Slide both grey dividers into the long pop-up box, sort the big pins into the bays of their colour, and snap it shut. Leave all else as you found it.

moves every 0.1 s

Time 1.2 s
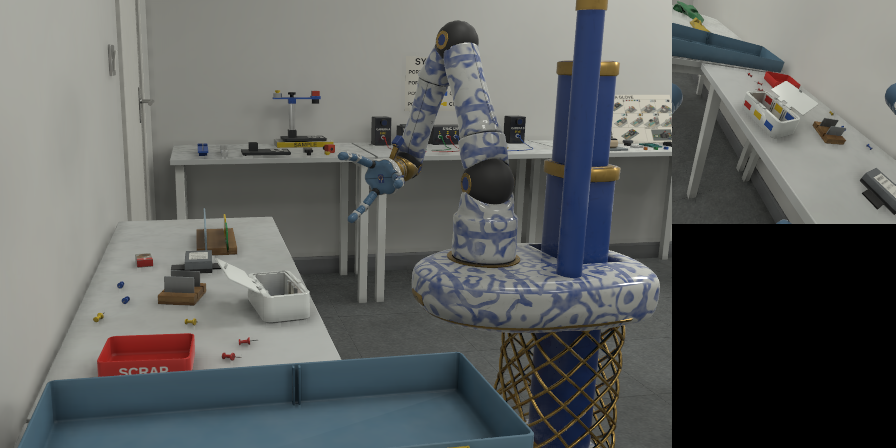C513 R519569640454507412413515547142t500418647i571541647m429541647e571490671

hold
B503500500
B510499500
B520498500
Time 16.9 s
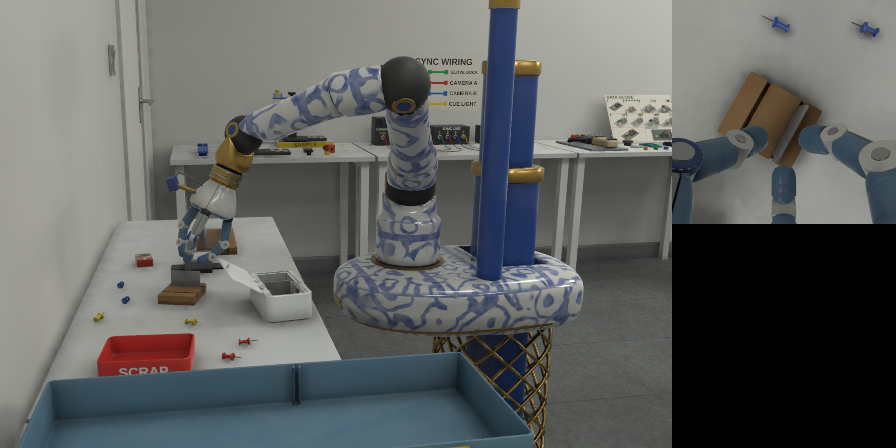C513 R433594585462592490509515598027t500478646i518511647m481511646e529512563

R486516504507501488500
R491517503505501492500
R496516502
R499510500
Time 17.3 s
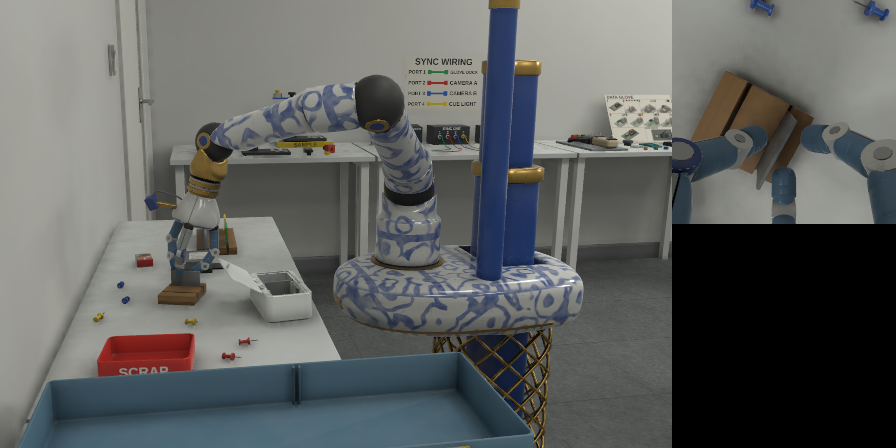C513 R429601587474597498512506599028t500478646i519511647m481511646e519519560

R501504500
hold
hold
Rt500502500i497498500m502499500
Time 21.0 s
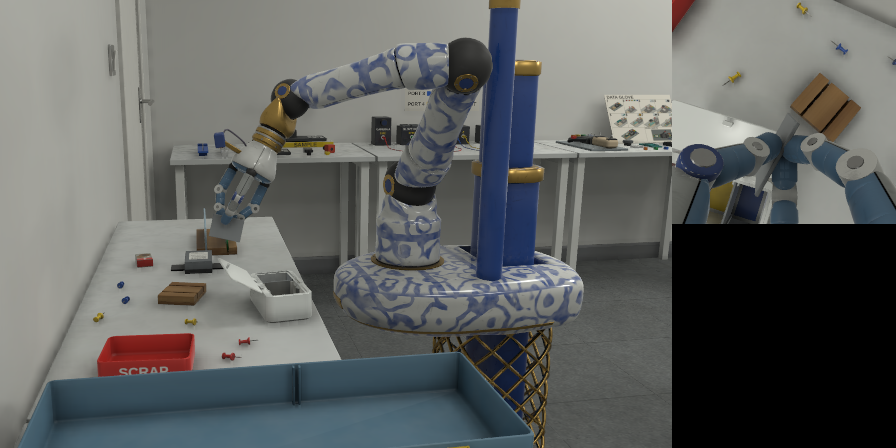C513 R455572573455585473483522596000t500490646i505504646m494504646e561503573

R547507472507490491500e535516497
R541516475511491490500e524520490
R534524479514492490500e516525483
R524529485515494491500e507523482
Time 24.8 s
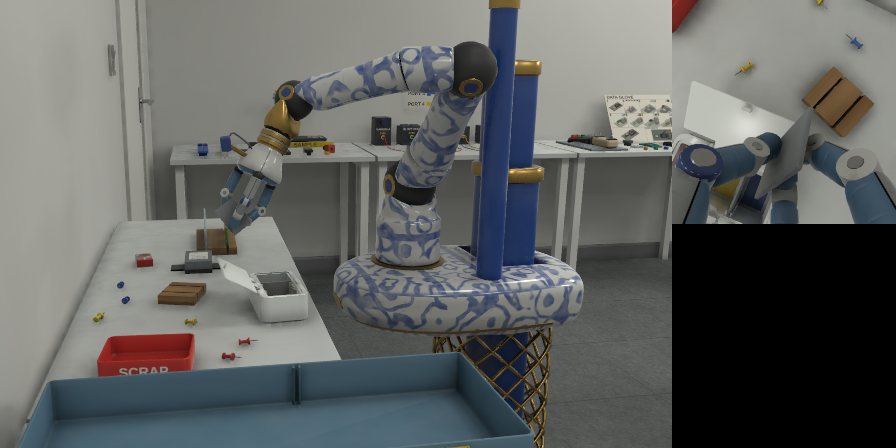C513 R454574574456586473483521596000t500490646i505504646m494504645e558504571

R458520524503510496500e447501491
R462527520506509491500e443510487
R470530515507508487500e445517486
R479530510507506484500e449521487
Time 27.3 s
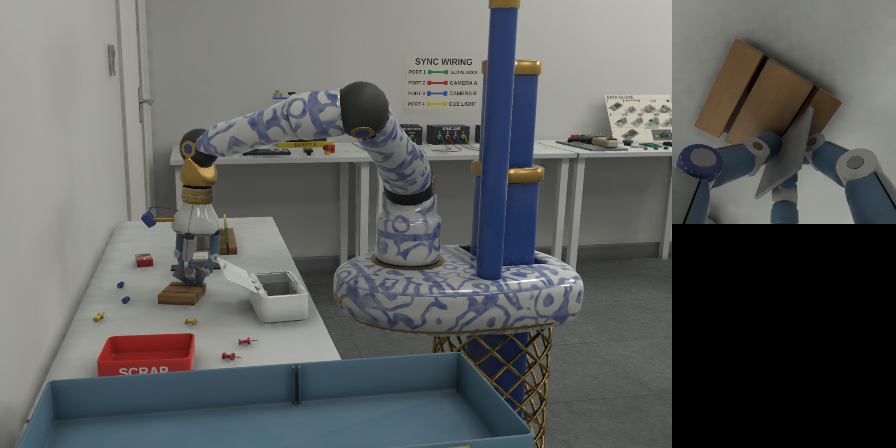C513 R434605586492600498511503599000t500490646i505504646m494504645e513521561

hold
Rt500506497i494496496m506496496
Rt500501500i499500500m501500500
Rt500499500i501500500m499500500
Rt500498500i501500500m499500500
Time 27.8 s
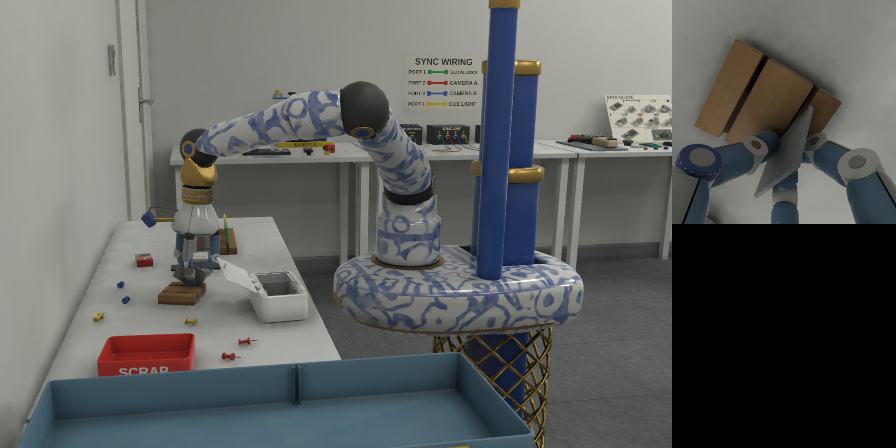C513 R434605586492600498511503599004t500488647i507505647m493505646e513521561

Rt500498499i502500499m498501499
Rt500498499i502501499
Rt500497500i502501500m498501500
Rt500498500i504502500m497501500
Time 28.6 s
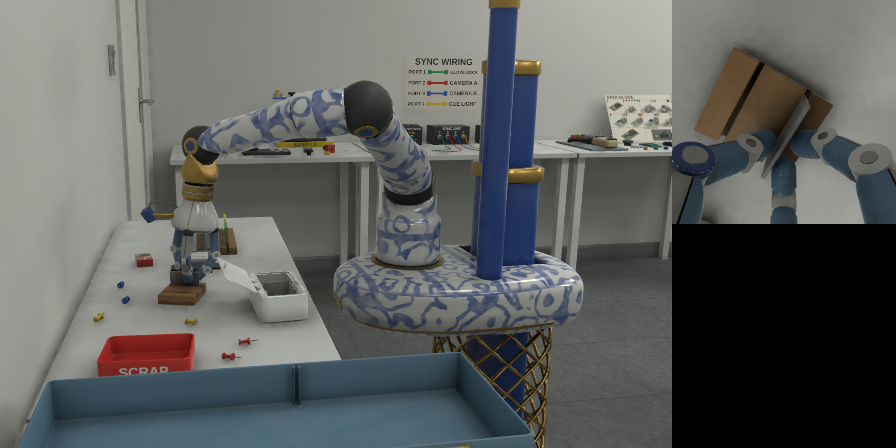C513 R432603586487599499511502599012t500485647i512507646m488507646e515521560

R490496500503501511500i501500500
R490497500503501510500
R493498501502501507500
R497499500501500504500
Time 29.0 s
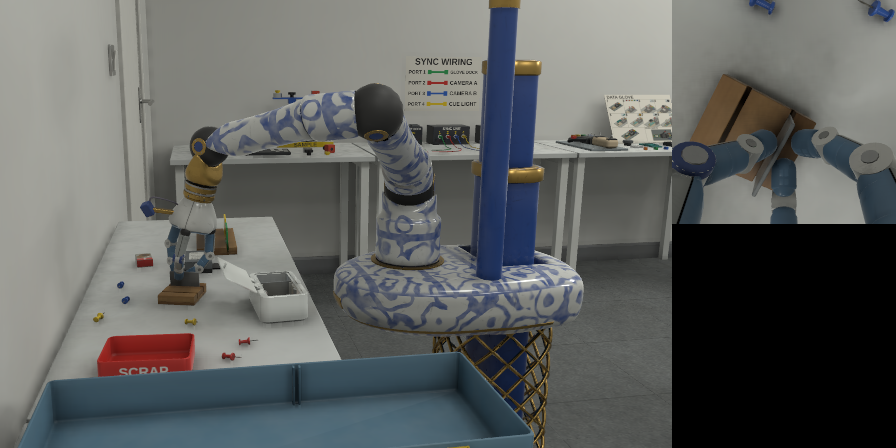C513 R428602586475597503512500599013t500486646i513507646m488507646e519522558

hold
hold
hold
R502500500t500505500i496498500m504498500
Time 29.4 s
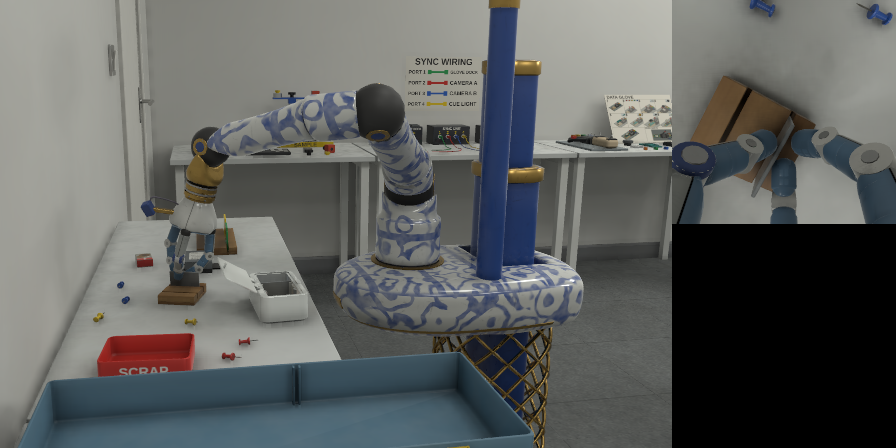C513 R428602586474597503512500599013t500486646i513507647m488507646e520522558

R503501500
Rt500505500i496497500m504498500
Rt500499500i496497500m504497500
Rt500499500i500499500m504497500
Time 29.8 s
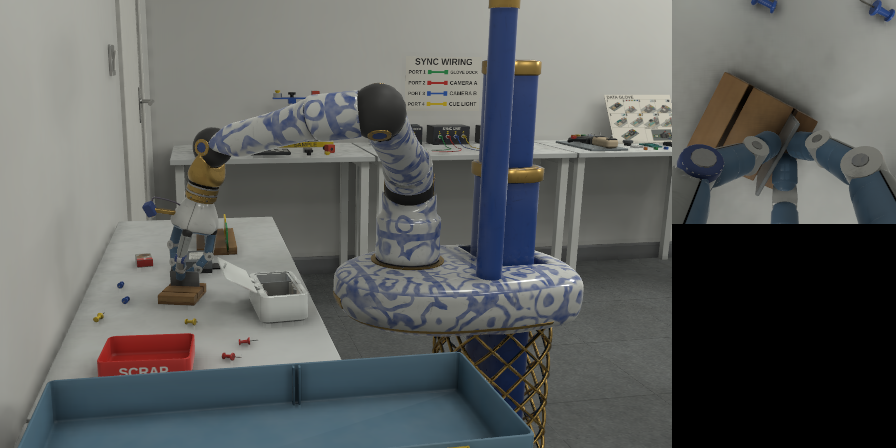C513 R429602586474597503512500599005t500488647i508505647m492505647e520522558

Rm505496499
Rt500505498i496497497m504497497
Rt500509496i490494494m508495494
Rt500513494i485492492m512492491
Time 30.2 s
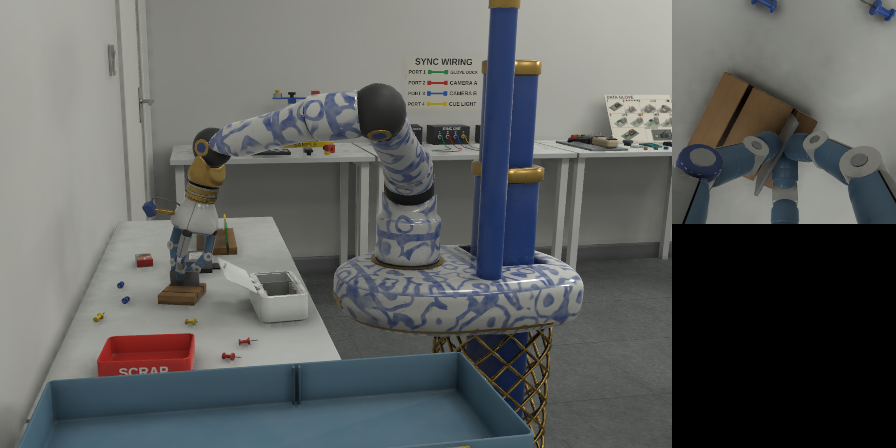C513 R429602586474597503512500599002t500489647i507504646m494504646e520522558

R500498500t500512494i486492492
R500490500
R500482500
R500479500
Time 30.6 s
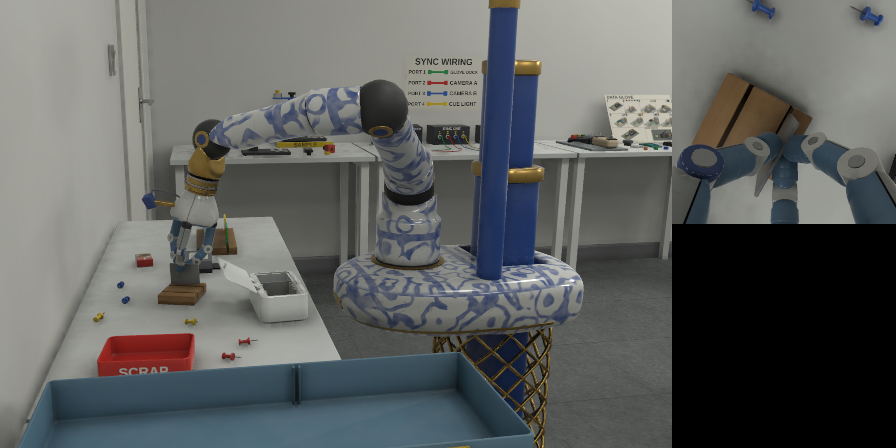C513 R429597586474597503512500599000t500490647i506504646m495504646e521520558

R500481500
R500488500
hold
hold
hold
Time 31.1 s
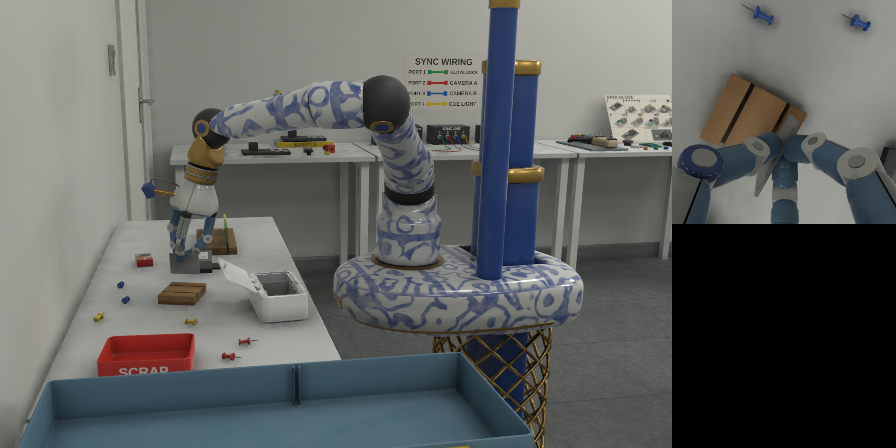C513 R429593586474597503512500599000t500490647i506504646m495504646e522519559

R508492501497498504500
R516483502493496508500
R525477502491494511500e539470515
R531477499490492512500e548469520
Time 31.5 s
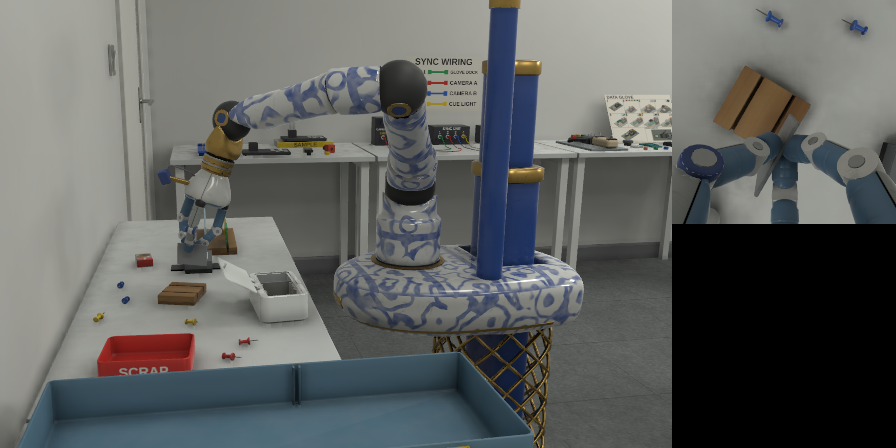C513 R435587586465593494506509599000t500490647i506504646m495504646e532511563

R540477494490491512500e556472523
R546479491491491510500e561479523
R549483485494490506500e559491517
R549487480497490501500e555503510
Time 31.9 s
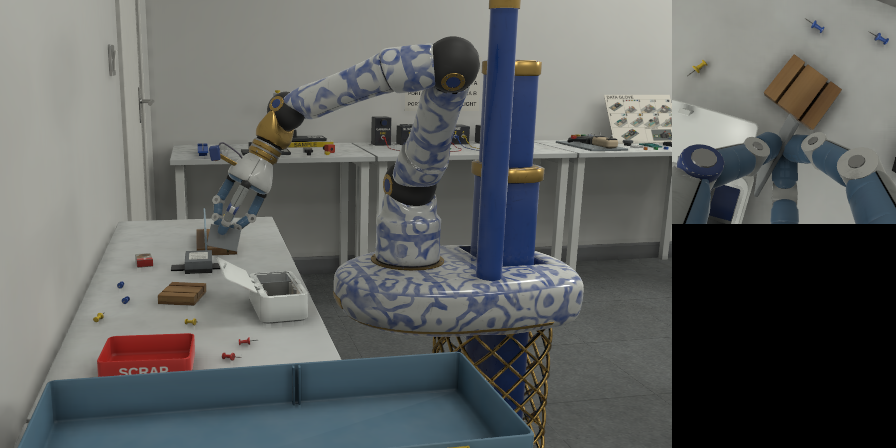C513 R453579582454586477491521597000t500490647i506504646m495504646e556502573

R548492476502491495500e547513502
R546498472506491490500e538524490
R541507467510491488500e527538475
R534515465512492488500e518541472
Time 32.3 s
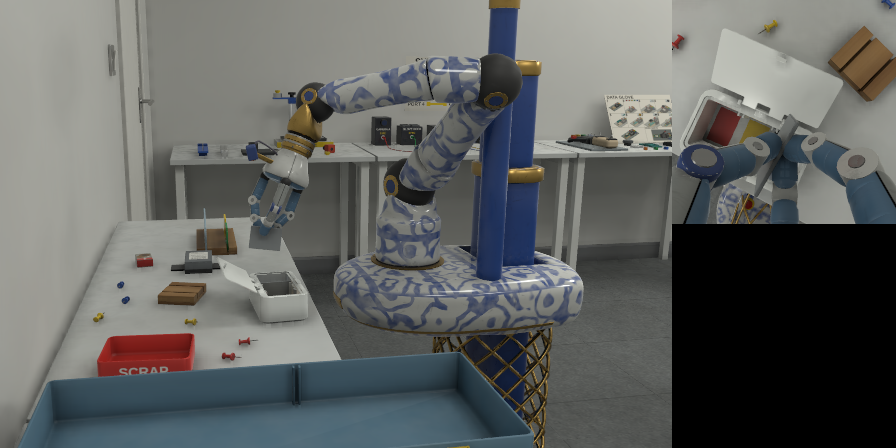C513 R472578571465591477480517597000t500490647i506504646m495504646e573512569

R519522469511493491500e504525482
R505525477508495494500
R498522487505497496500
R498515495
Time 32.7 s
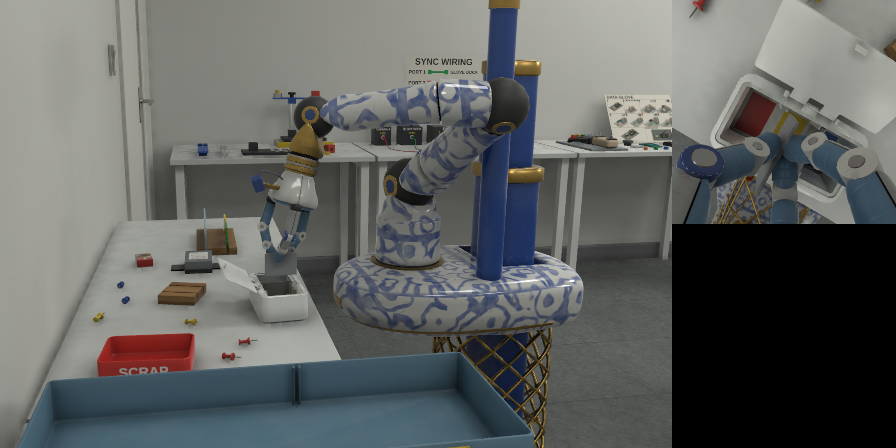C513 R477587561475596487474507596000t500490647i506504646m495504646e573519563

R499508500
R500503500
hold
hold
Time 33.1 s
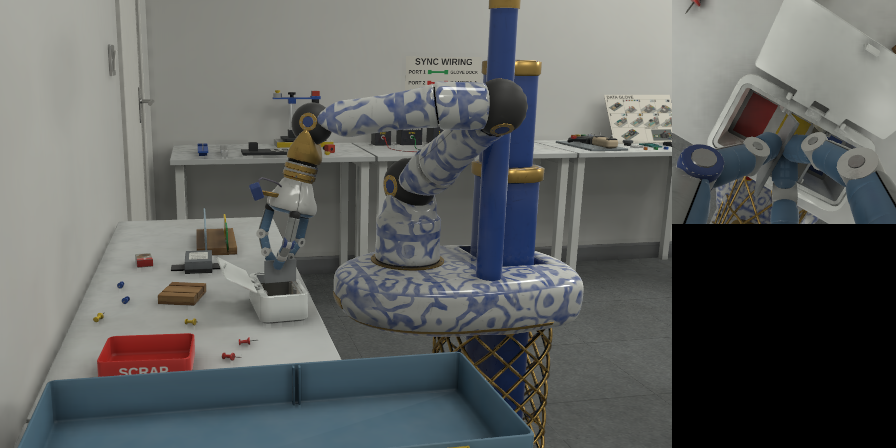C513 R477589561476596487474506596000t500490647i506504646m495504646e573520563

R500502499499500501500
R500505498
hold
hold
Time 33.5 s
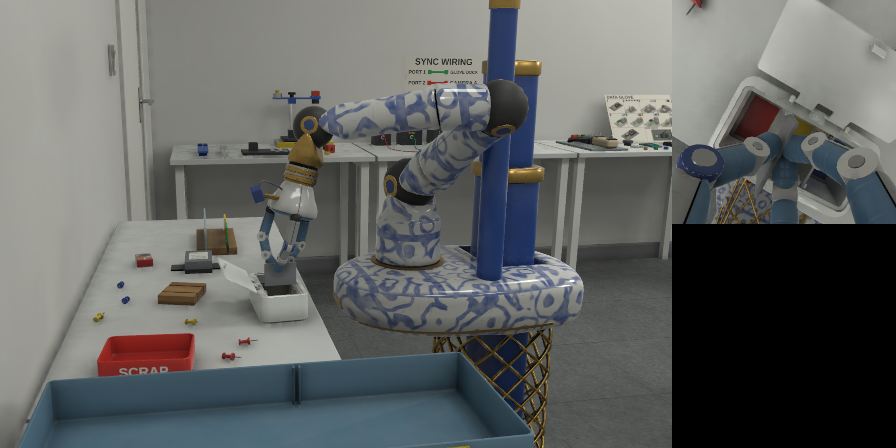C513 R477590561475596486474507596000t500490647i506504646m495504646e573520563

hold
R499503501
R499506501500500499500
R499509501
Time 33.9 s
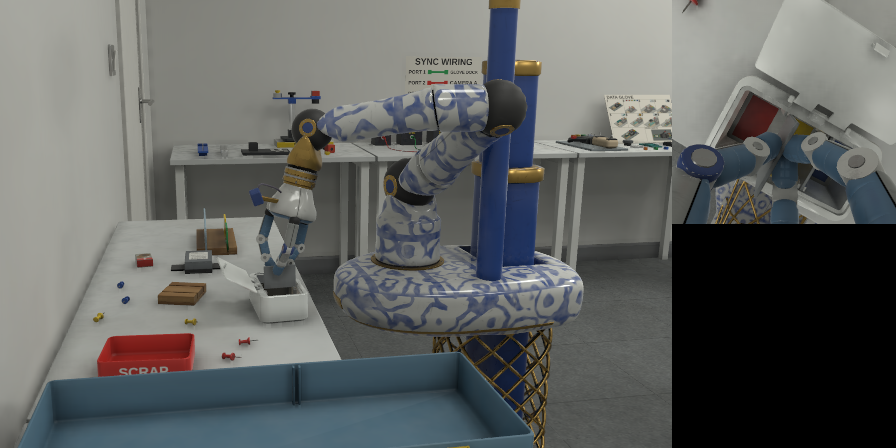C513 R476592561476596486474507596000t500490647i506504646m495504646e572520562

R500511500
R500516500
R500520500e497507494
R500519500e497508494
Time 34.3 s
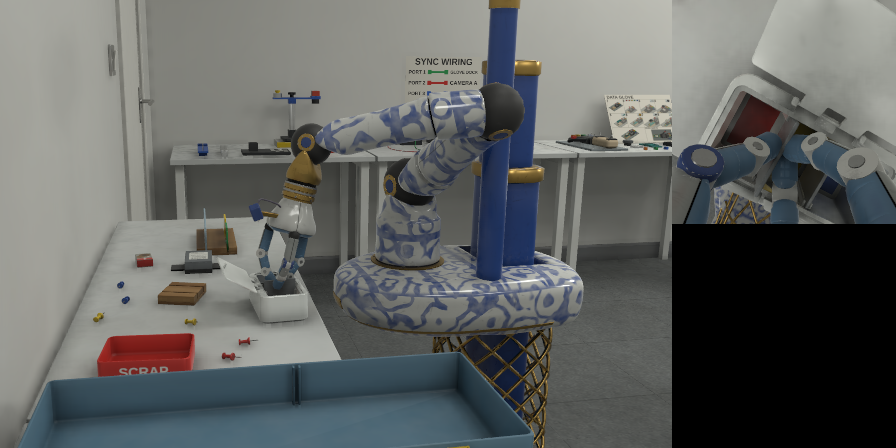C513 R476599561476596486474507596000t500490647i506504646m495504646e571521561

R500516500e497506495
R500509500e498503497
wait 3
Rt500506497i494496496m506496496
R500500500t500499500i499500500m501500500
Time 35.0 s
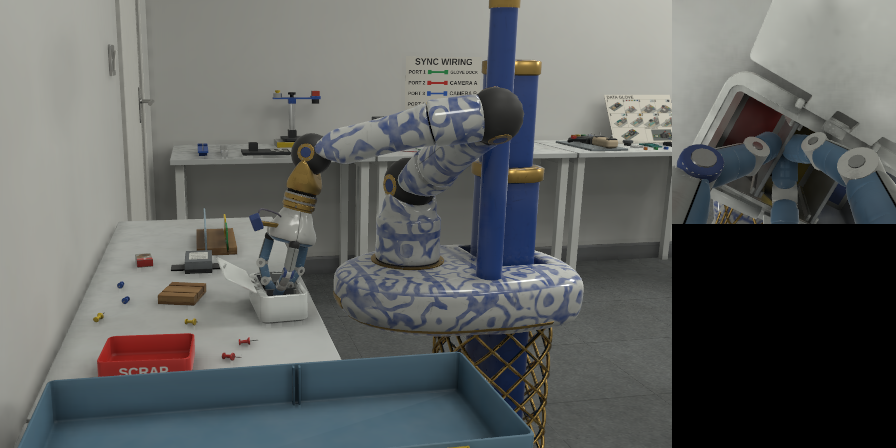C513 R476602561476596486474507596001t500489647i506504646m494504646e570523559

Ri501500500m499500500
Rt500499500i501501500m499501500
Rt500498499i502501499m498501499
Rt500498500m497501500
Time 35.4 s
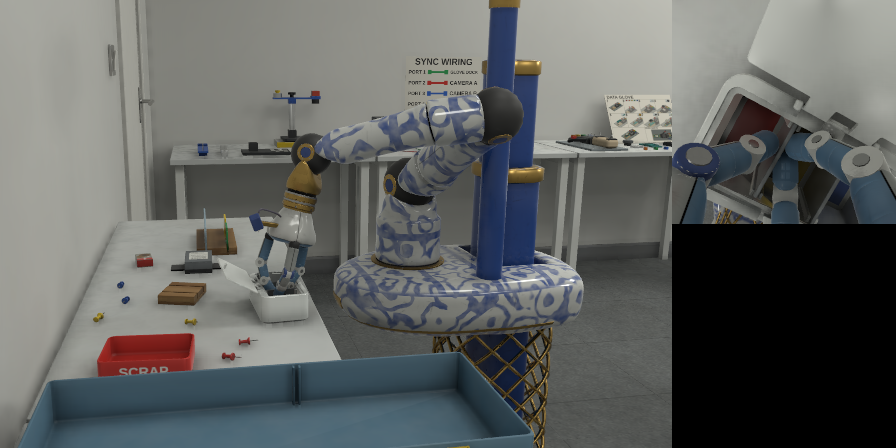C513 R476602561476596486474507596005t500487647i508505646m493505646e570523559

Rt500497500i502501500m496502500
Rt500499500
R500497501m496501500
R500491501i502501500m496501501
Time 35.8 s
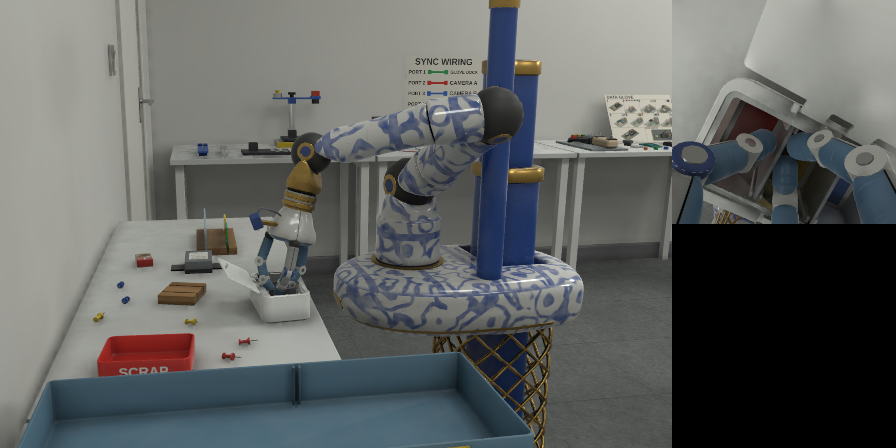C513 R476602561476596486474507596009t500485647i509506646m491506645e570523559

R500484501
R500478501i502501500
R498473506497500502500
R496470515493499504500i502500501e503484513
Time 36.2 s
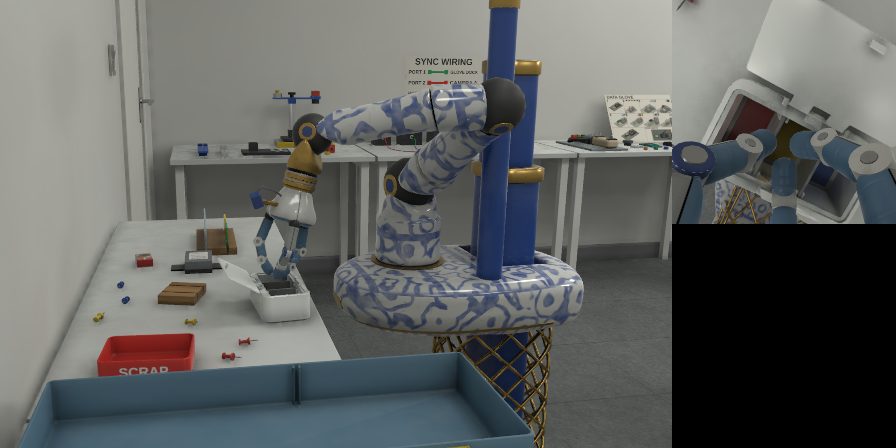C513 R476592563474595483473509596012t500485647i511507646m488507646e572519563

R495471521491499505500
R495476520492499505500
R496485514495500503500
R498494507498500501500
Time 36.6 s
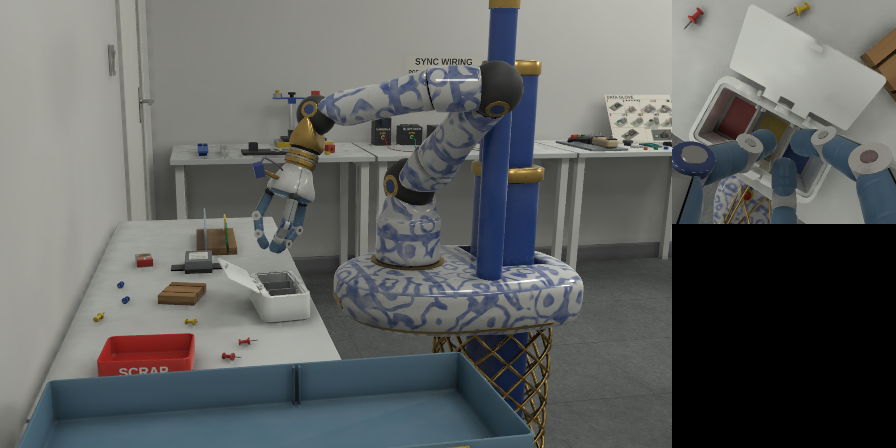C513 R474583569469591473472518594013t500485647i513507647m488507646e572512568

hold
hold
hold
Rt500497501i503502501m496502501
Rt500481506i517510506m482510506
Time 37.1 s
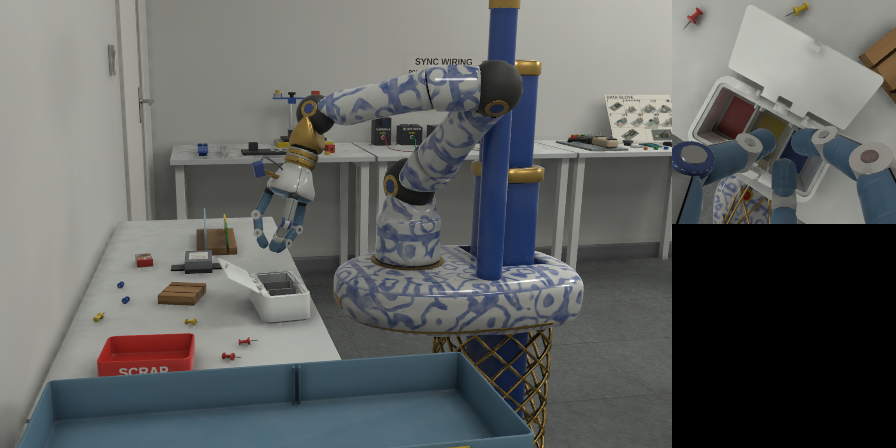C513 R474583569469591474471518594018t500483648i515508647m486508647e572512568

Rt500460506i537522506m462522506
Rt500446500i549529499m451528500
Rt500455495i541524494m459524495
Rt500472493m475514493
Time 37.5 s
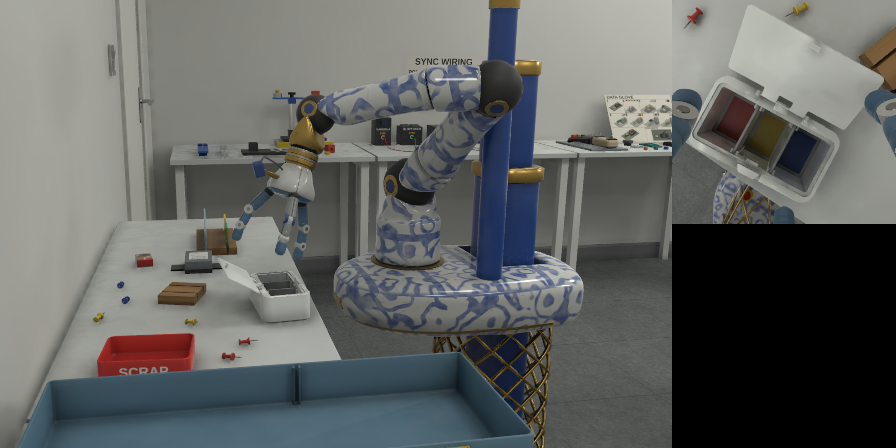C513 R474583569469591474471518594134t500425649i564537649m435537650e572512568

Rt500487496i511506496m489506496
Rt500495498
hold
Rt500501500
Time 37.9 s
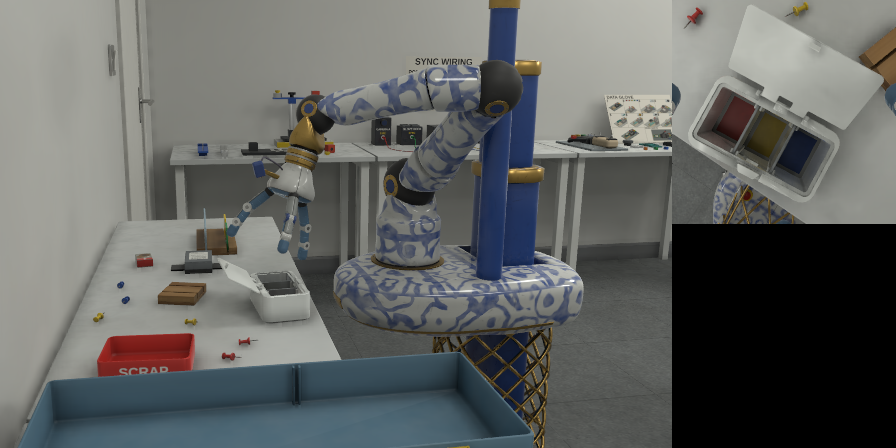C513 R474583569469591474471518594142t500417646i571541647m429541647e572512568

R494496503501498502500t500507500i496498500m504498500
R480490508503495504500t500513500i491495500m509495500
R467487514504491507500t500512500i490494500m510495500e473488500
R459489517505489510500t500509499i491495499m509495499e468487501
